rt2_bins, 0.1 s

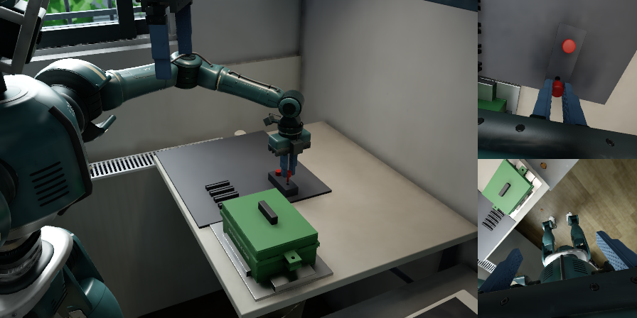R 351 -25 1410, 0 0 -100, 0 -100 0, 110. L 519 456 939, 0 0 -100, 83 56 1, 16. Base. Camera 529 -637 1597, -12 86 -49, 99 13 -1

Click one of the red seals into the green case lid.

0 128 128 128 128 128 128 0 129 121 143 128 128 128 254 128 128 128
